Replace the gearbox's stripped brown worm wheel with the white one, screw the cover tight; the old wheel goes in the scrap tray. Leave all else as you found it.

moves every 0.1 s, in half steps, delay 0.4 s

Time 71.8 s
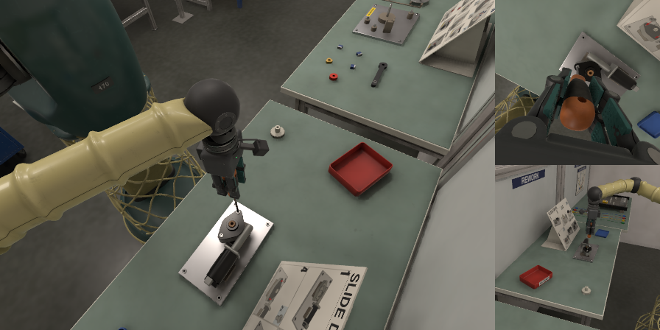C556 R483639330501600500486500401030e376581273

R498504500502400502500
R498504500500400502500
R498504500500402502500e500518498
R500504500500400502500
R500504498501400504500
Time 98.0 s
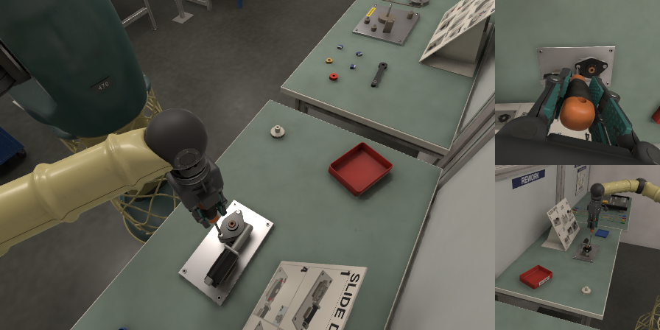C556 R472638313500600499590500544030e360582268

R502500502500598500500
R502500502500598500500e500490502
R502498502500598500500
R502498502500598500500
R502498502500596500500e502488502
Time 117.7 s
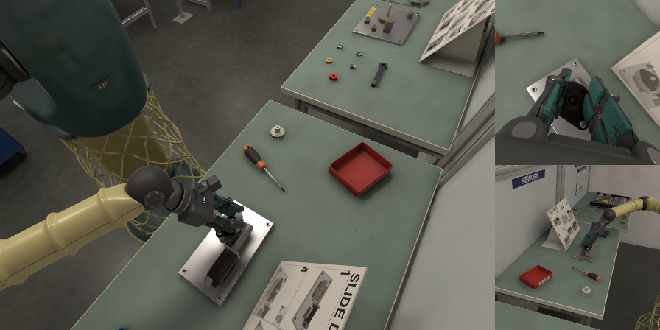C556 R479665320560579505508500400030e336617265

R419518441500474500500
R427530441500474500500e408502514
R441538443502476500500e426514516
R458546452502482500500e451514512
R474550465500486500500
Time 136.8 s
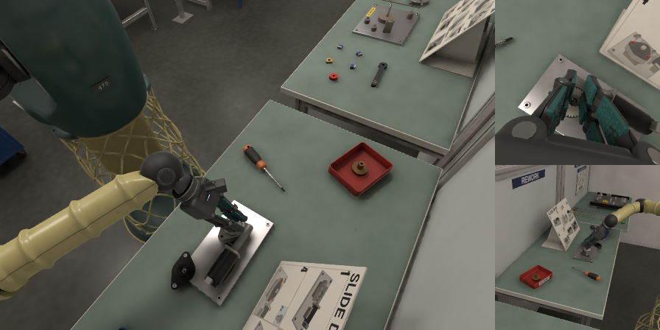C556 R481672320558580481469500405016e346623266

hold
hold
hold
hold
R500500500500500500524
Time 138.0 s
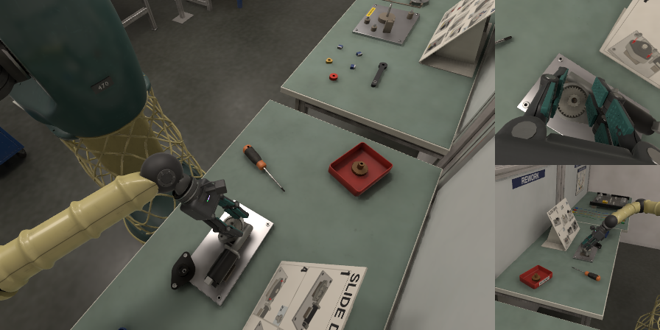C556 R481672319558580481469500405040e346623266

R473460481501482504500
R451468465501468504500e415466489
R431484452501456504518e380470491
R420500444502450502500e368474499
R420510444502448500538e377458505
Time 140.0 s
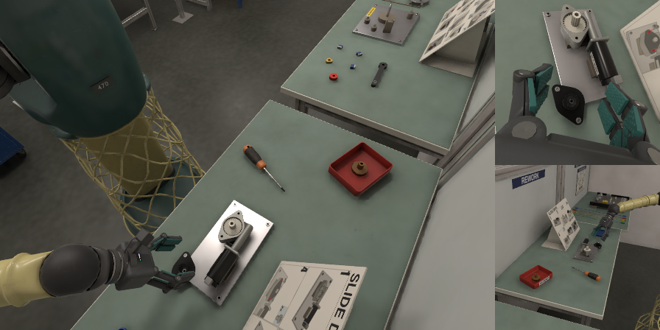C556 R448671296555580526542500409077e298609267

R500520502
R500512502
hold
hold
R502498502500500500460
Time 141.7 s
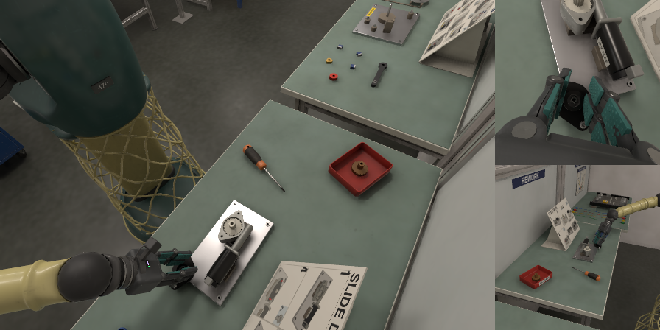C556 R448680296555580526542500409030e299611267

R556452552500514502500
R567462556500516500500e581494488
R572476553498518500500
R573488547498516498500
R570496543500516498500
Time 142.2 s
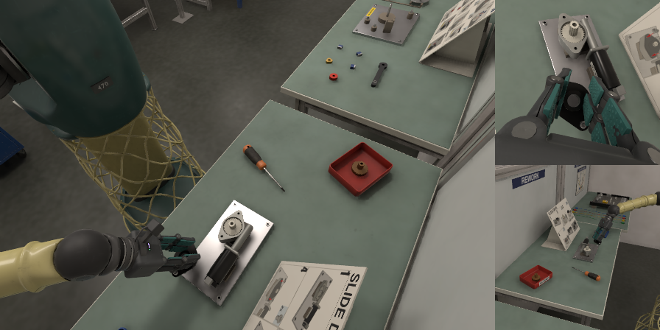C556 R455667303556580521534501406030e309607265

R561502535500518500500e575512499
R546508526500516498500
R533512518500514498500
R518512511500510498500
R509508508500506500500
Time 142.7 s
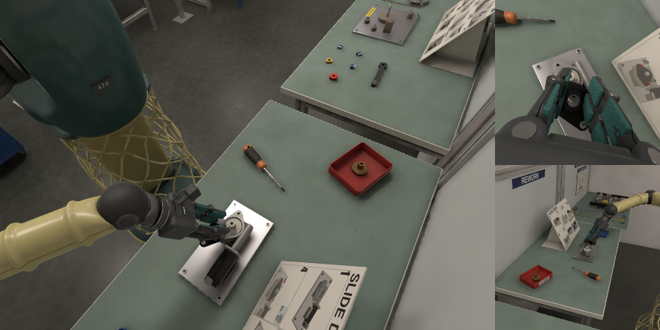C556 R475662316559580512519501402030e332607263

R504502503498504500500
hold
R500500500500500500500
hold
hold
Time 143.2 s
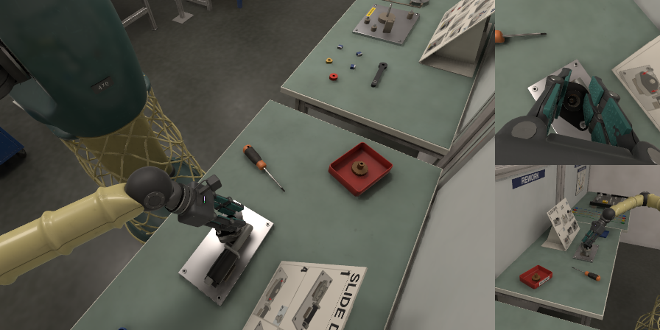C556 R481665320560580506509501400030e339610264

hold
R500500500
R498502500
R498506502500498500500
R500508502
R502508500
R502508500
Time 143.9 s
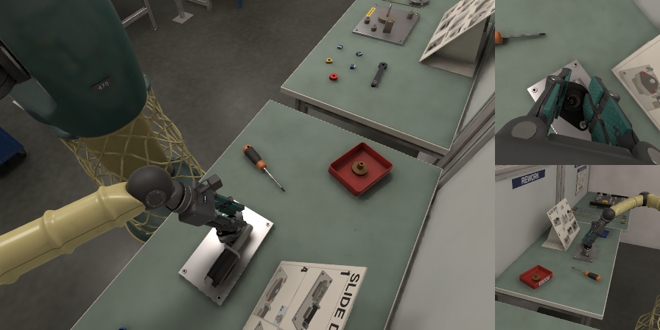C556 R481665320560580505508500400030e339610264

R500508502
R500508502
R500508502
R500510502
R500510502
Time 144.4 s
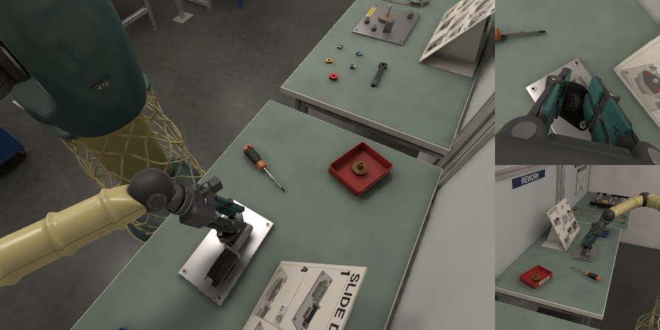C556 R481668320560580506509500400030e339611264

R500510500
R500508500
R500506500
hold
R500500500
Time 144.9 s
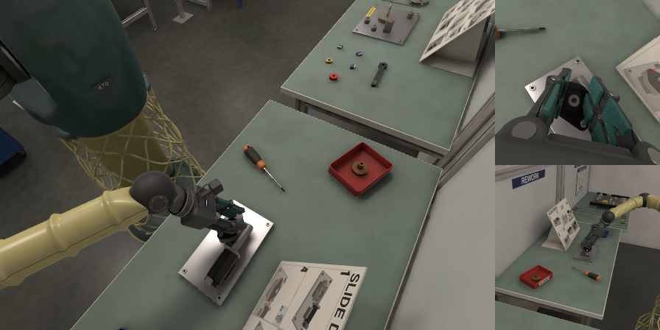C556 R481670321560580506509500400030e339612264

hold
hold
hold
hold
hold
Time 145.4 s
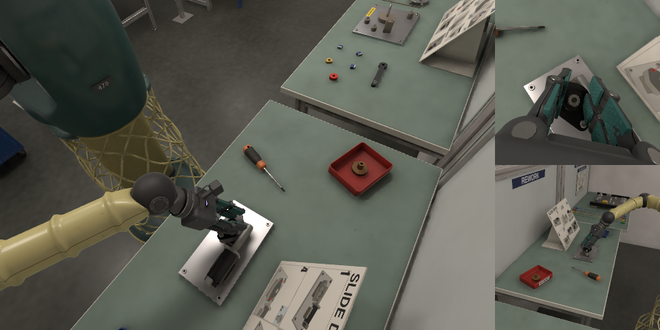C556 R481671320560580506509500400030e339612264

R500500502500500500516
hold
hold
hold
R502498500500500500514
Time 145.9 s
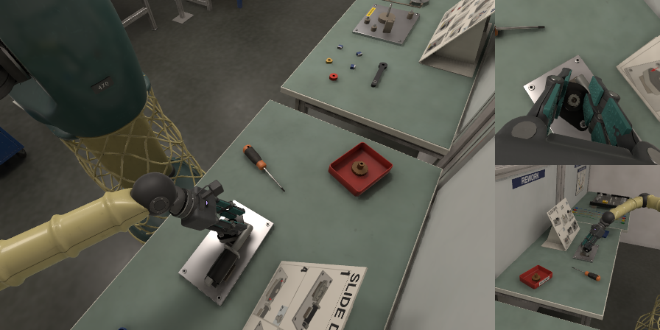C556 R481671320560580506509500400030e339612264

R502492500
R500482502500500500522
R500468502
R500454500
R500456500
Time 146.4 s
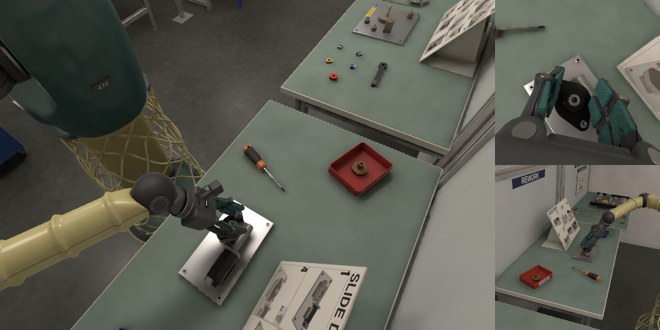C556 R481671320560580506509500400061e339612264

R502466502
R502482502
hold
R500500500
hold
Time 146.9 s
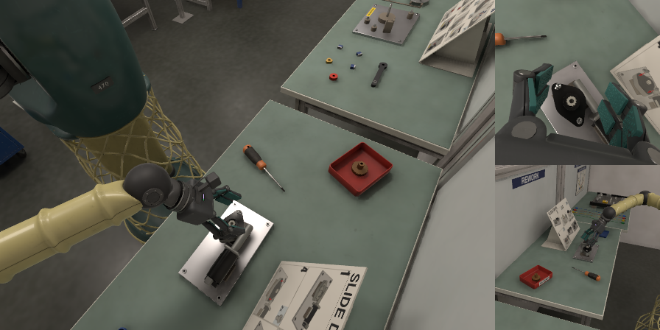C556 R481661321560580506509500400080e339606264

hold
R500502500500494502500
R500502502500484502497e496498499
R500502502499466504500
R500504502497452506495e502496500
R499504504499442504500
R499506506502440502500
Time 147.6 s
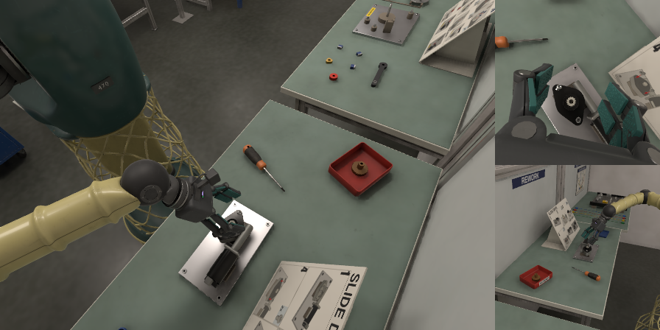C556 R481660321559580508513500401080e339605264

R497506504502440498500e510524502
R498506502503442496500
R500504502503454496500
R502502502502470498500
R499502504502484498500
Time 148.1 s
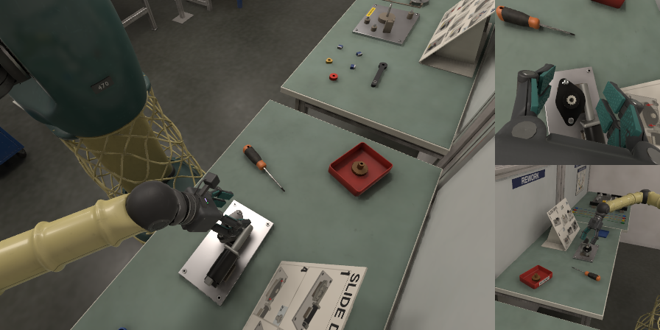C556 R481661321547582534558500419075e340607264

R500498502500494498500
hold
hold
hold
hold
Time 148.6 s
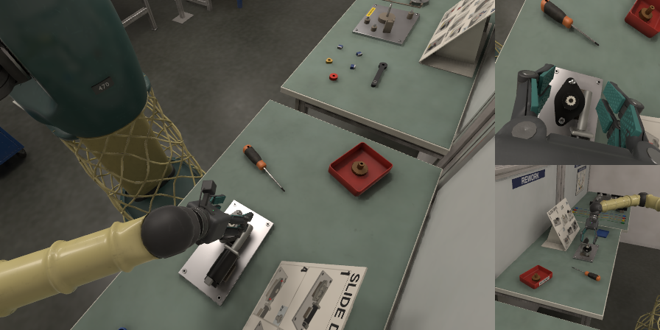C556 R480662322536579549581500441075e343611264

R500506500500500502471
R500514500500500502467
R502522502500500500500
R500528502
R500528502
R500524500
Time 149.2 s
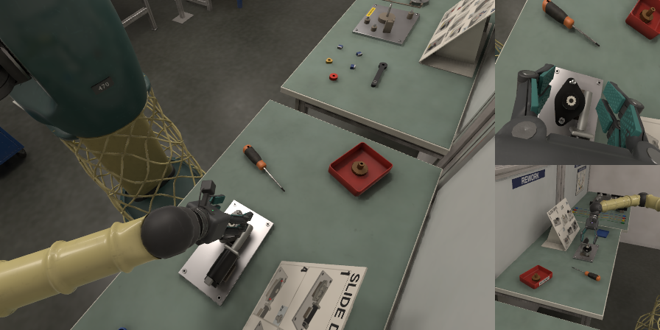C556 R480663322535580549581500441063e343611264

R500518500e498514502
R500510502e500512502
R500504502
hold
R502500500500500500460
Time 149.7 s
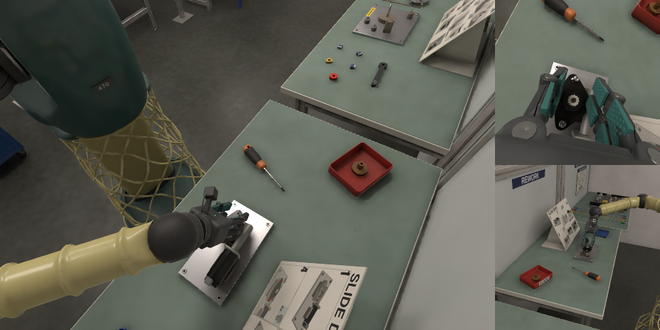C556 R480670322535580549581500441042e343615265

R502500500500500500460
R500498500500500500460
hold
hold
hold
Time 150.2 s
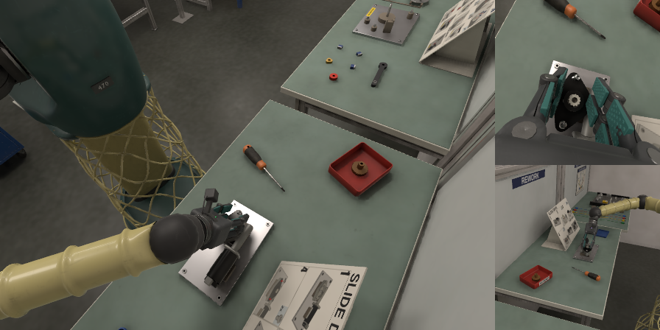C556 R480671322535580549581500441033e343616265

hold
hold
R502500502
R502500502500498500500
R500500502500496500500
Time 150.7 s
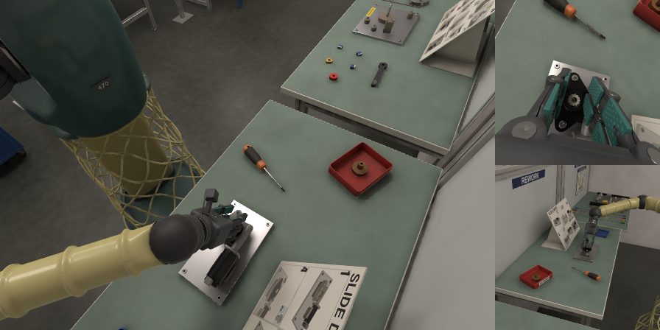C556 R480671322535580549581500441031e343616265

R500500502
hold
hold
hold
hold
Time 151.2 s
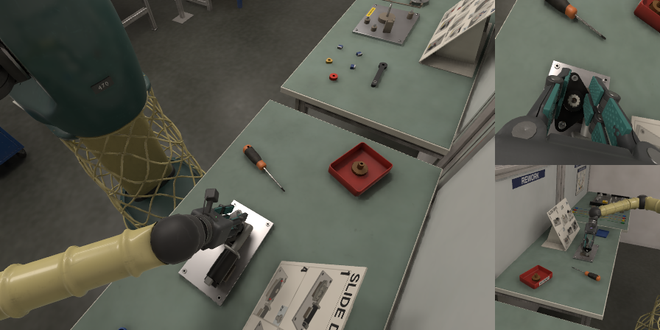C556 R480671322535580550582500442031e344616265

hold
R502498502500498500500
hold
hold
R500500502
hold
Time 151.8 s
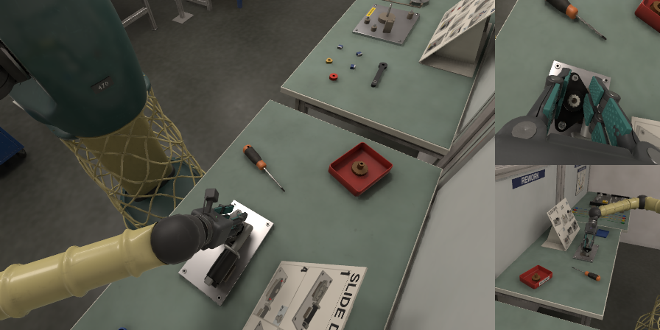C556 R480671322535580550582500443031e344616265

hold
R500500502500498500515
hold
hold
hold
R500492500
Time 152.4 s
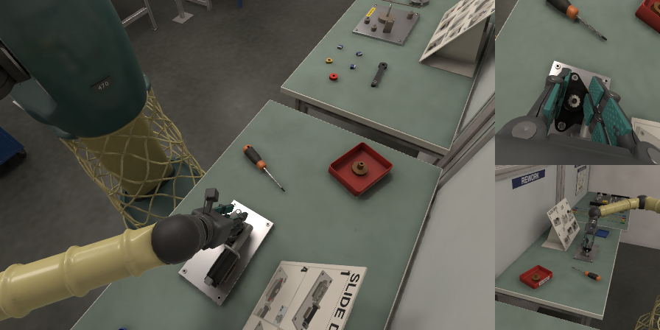C556 R480671322534580550583500444032e344616265

R500480500
R503464509496498499500
R504450523492492499500
R508450546482480499500
R516458574470468497500
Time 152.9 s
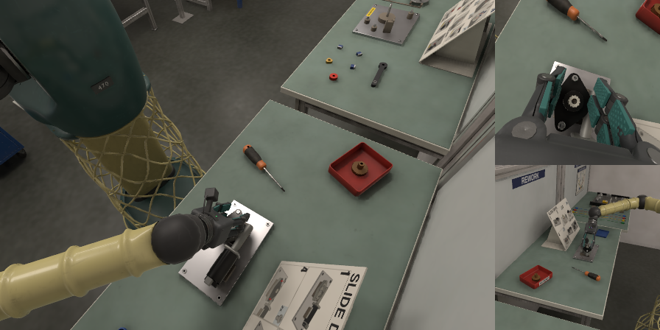C556 R480669322534580550583500444046e344615265

R520474595464458496500e593456516
R520490605462454497500
R520506607464452500500
R520514609463450502500
R522516609465448504514
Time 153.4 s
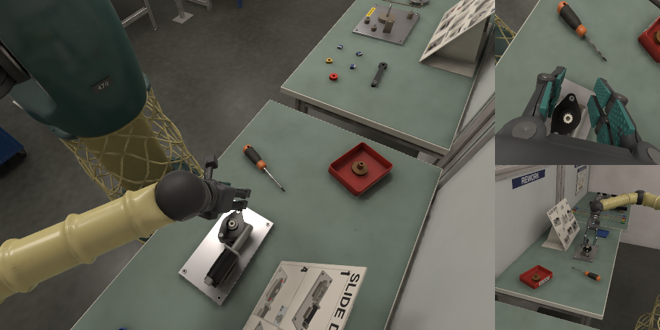C556 R483657338526588540593488466046e358604267

R522516607466448506500e629470563
R519518601470450509519e622472570
R516522594474450512500e617470577
R515516578478458510500e596480569
R511514555484472507500e566492552
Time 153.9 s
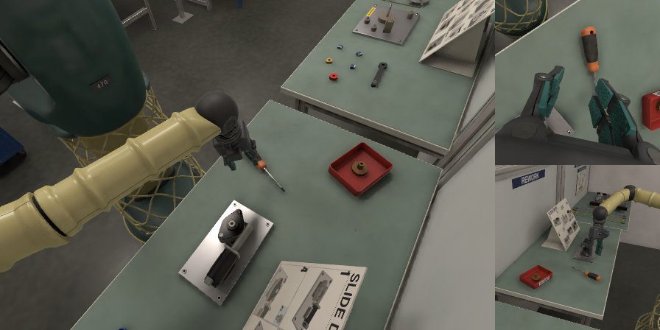C556 R489661368510598516597487519060e393593280

R505508529491484503500e534494528
Re510494510
hold
hold
hold
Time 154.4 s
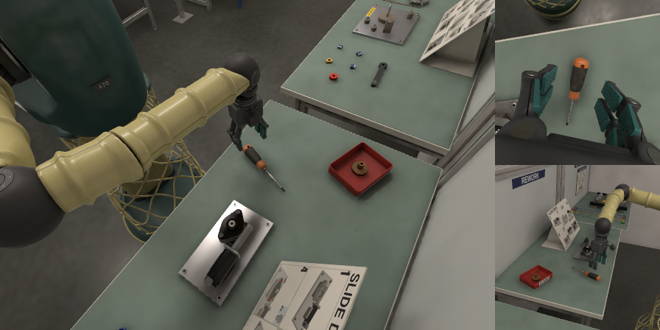C556 R492666386500600500586500551070e415588296

R500516500500498500487
R502538500500496500476
R502562500502494500500
R502576500502492500500
R502572500
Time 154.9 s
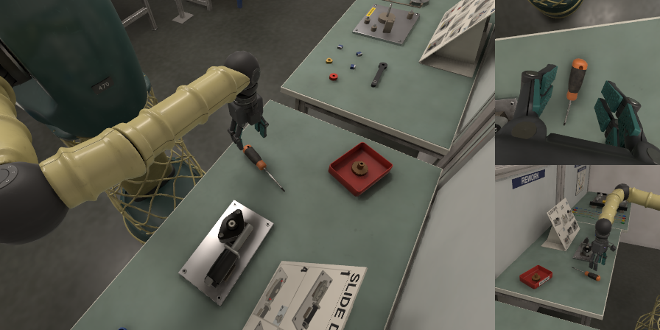C556 R492667386500600500585500552068e415589296

R500556500500498500500e506536503
R500536500e500526500
R500518500e500512500
R500506500e500504500
hold
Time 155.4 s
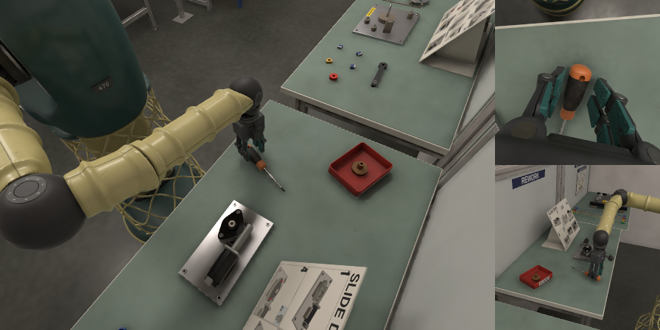C556 R493685386499600500583500556046e417599297

R500500500500500500460
R500500500500500500460
R500500500500500500460
R500498500500500500468
hold
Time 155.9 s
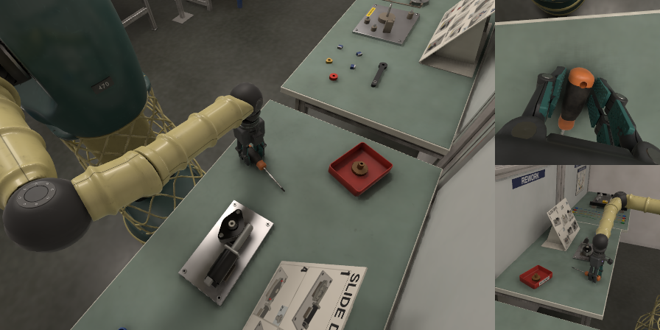C556 R493687386500600500583500556045e417600297

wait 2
R500484502
R500464502
R500434500
R500414498498504498500
R501412496501516494500e482456487
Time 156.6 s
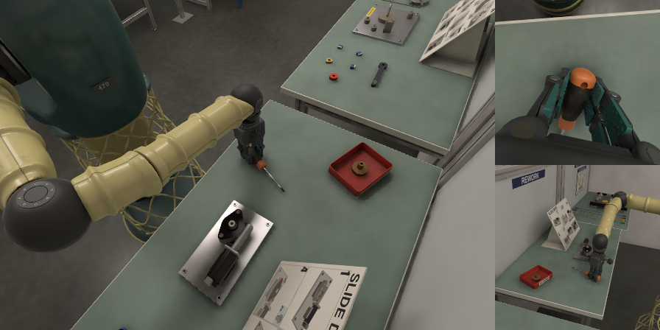C556 R493686386499600501583500556032e417600297

R501422494504530489500e475468481
R504442487508552479500e464476473
R505458481511568471500e453484465
R505466481515574470500e453498465
R505466481520576469500e450508463
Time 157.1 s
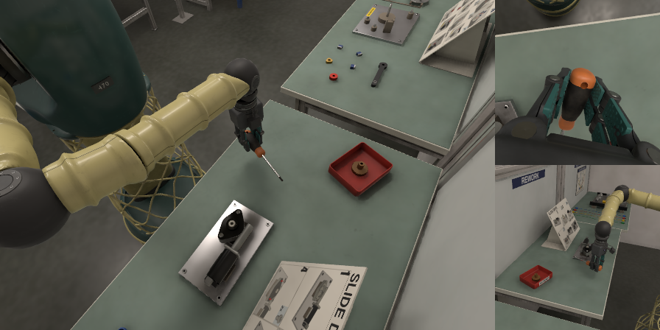C556 R493665385505600501589495545032e413588294

R506468479526574470500e449520465
R506470479532574469500e447532464
R506470477536572470500e445542464
R506470477540570470500
R506472475544568471500
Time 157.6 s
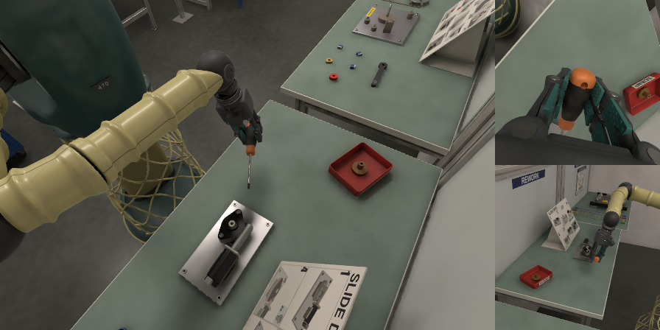C556 R495655380534594504591468475032e400589284

R506474475548564470500e444588474
R506476475552558470500e443604480
R506478475553554467500e442606486
R505486481544540459500e440614494
R506494489533524451500e435630503
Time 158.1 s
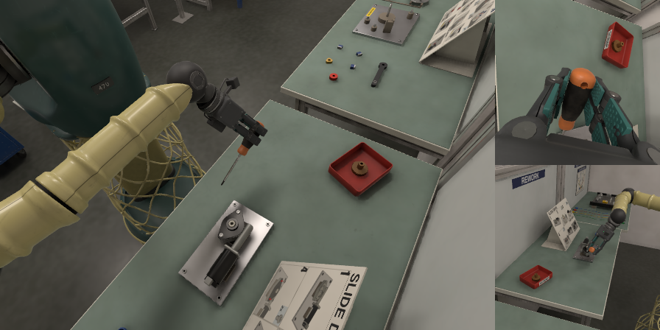C556 R497647373562578507544473414032e385605276

R505502495520512445500
R503508496510504443500
R502512500505500446500e435610523
R500514502503500448500e443590525
R499516504502500454500e452584528
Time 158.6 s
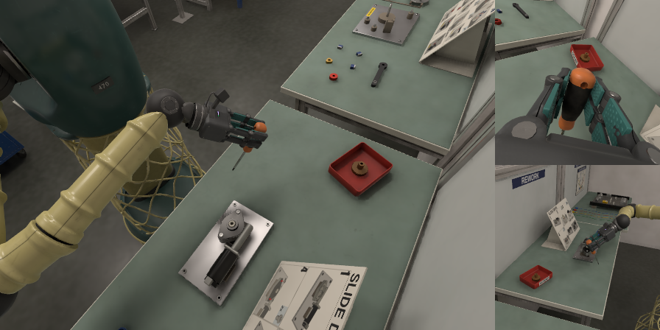C556 R498643368589544507509500400032e368637275

R499524504502500468500e462578532
R500528502501500482500e472562530
R502522502e483538517
R502512502
R500506502
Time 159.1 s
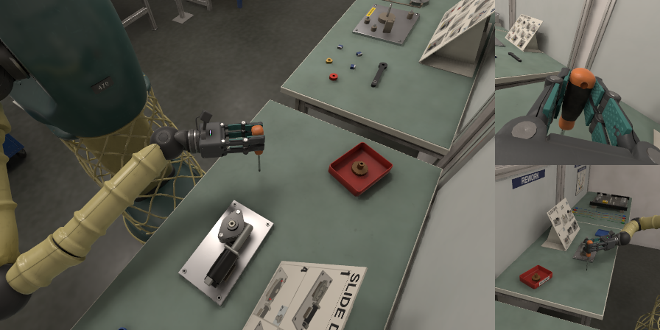C556 R498647368600503508508500400032e354661282

hold
hold
R502500500500500500500
hold
hold
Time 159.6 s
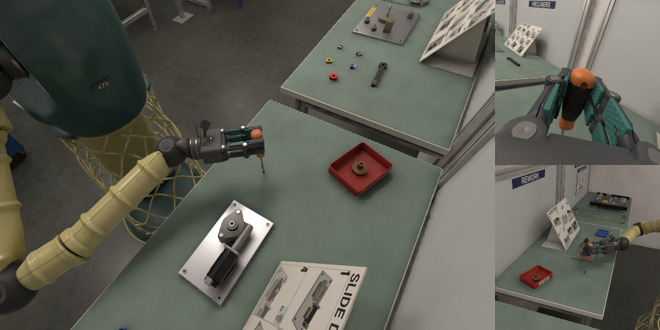C556 R498650368600499508508500400032e351667284

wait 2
R500500502500500500506
hold
R502502500499500504500
R502504500500500510500
R504506501499500520500
R506508501496500534500
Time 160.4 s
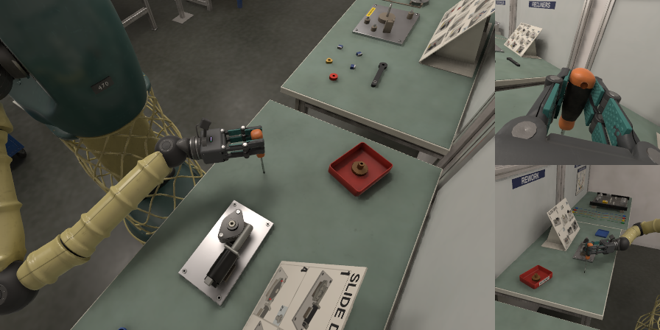C556 R498650368600499508508500400032e351667284

R508510501497498542500
R508510499496500548500
R506510499495500550500
R506508501495500550500
R506508501495500550500
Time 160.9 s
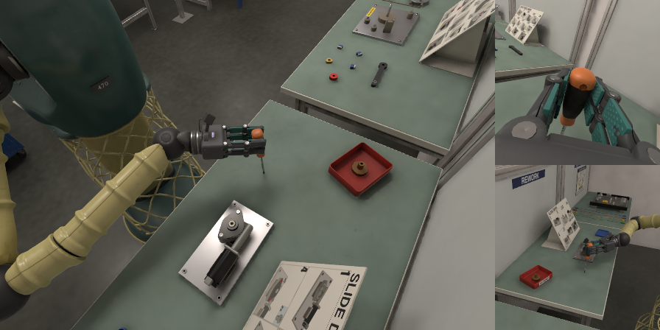C556 R499650368597521508508500400032e360648277

R506508501495500552500e562392503
R506506501495500552500
R504506501495500550500
R504506501495500550500
R506506501497500550500
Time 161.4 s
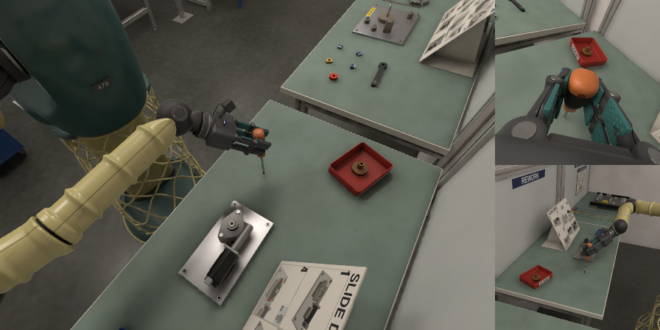C556 R501652368577563506508500400031e377615273

R506508501497500550500
R504508503496500548500e566468540
R504508503496502548500e566480542
R504508501496500546500
R504508501497500538500
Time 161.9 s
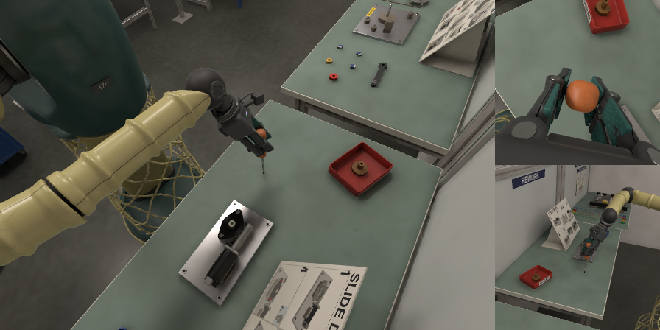C556 R502653368540592504509500400031e394595281

R504508501498500526500
R502506500497500516500
hold
hold
R502506500500500500500
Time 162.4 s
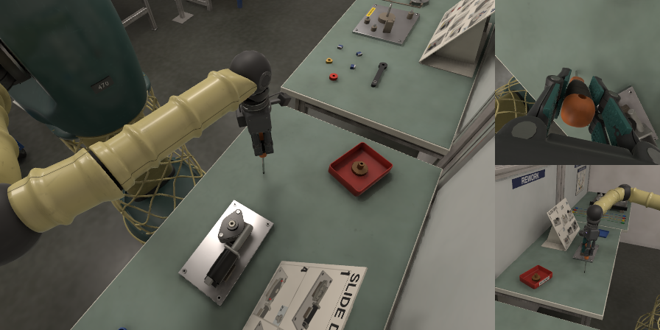C556 R502653368503600500509500400031e408589290

hold
hold
R502506500500502498490
hold
hold
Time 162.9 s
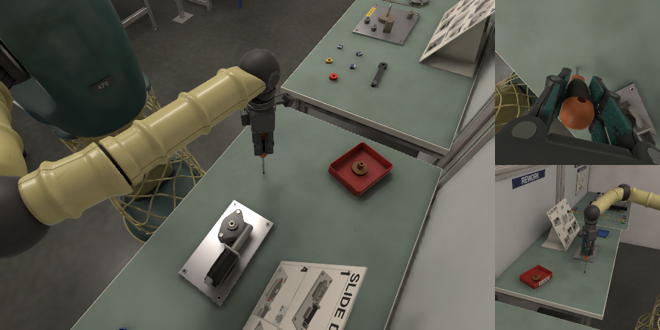C556 R502653368500600500509500400031e410589292

hold
R500498500500496498500
R500484500500490498500
R499460496500474500500
R497434491500446500500e492478497
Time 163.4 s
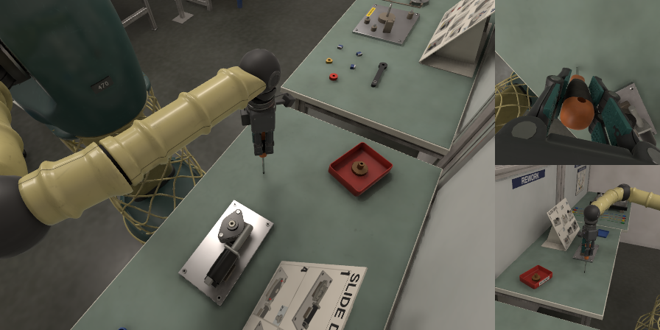C556 R502653368500600500508500400031e410589292

R496424489500422500500
R493430484500412500500
R492438478500406500500
R487452469500404502500e478490486
R483466460498406502500e475506481
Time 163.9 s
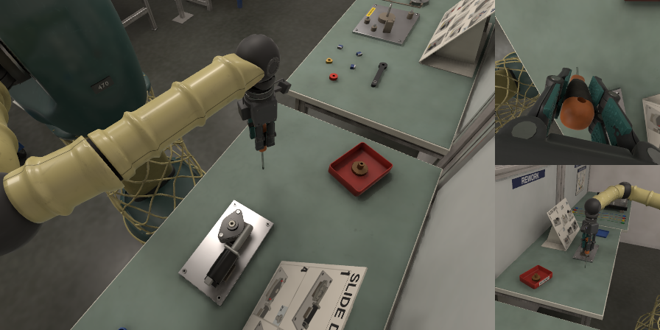C556 R501641367500600500546500411030e408584291

R480478452500408500500
R475492443500408500500
R474498441500408502500
R474500441498408502500e456514472
R474500441498410500500e458518474
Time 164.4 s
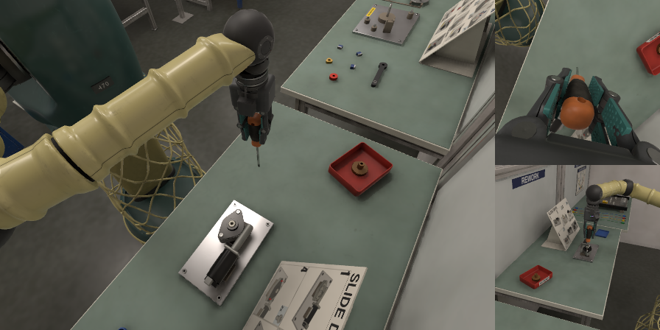C556 R497629357500600500598500482030e400582286

R477504445500410500500e459516477
R480508454500410502500e469516482
R484512461498408502500e474520485
R489516470498406500500e478518488
R490520478500408500500e483518491
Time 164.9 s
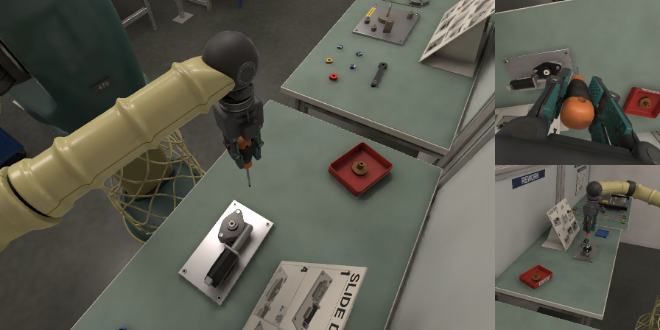C556 R490629340501600500577499564030e388586278

R492518486500428502500e491518494
R495512491498452500500
R499506496498476500500
hold
R500498502
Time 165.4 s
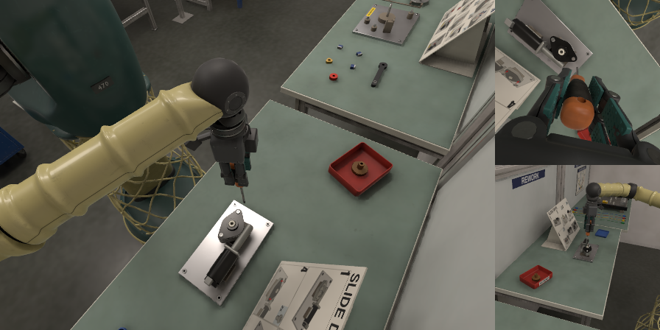C556 R487634332500600500505500600030e383592275

hold
R500500500502502500500
R492504497502520500500
R485506493500538500500
R485506493500546500500
R487506496500546500500
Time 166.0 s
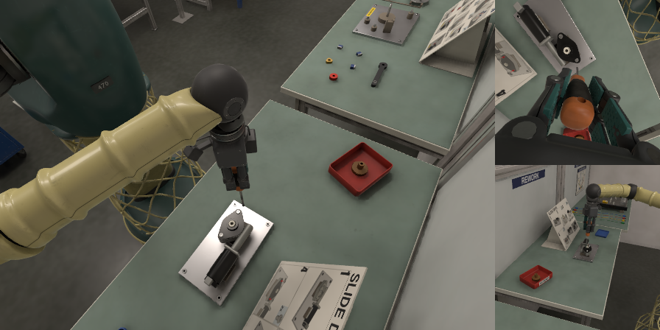C556 R487635332500600500494500600030e382592275

R490506496500546500500e490504496
R494506497500546500500e492506497
R496504499500546500500
R500502502500542500500
R502506502500526500500
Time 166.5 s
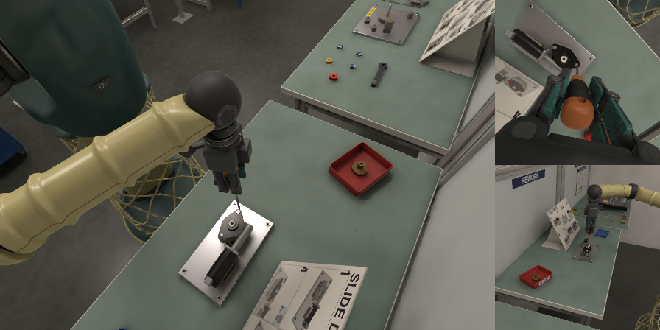C556 R483636330500600500531500595030e378592273

R500510500500516500500
R500508500500544500500e500506500
R500508502502580500500e500506500
R500508502502598500500e500500500
R500506502502602500500e500498500
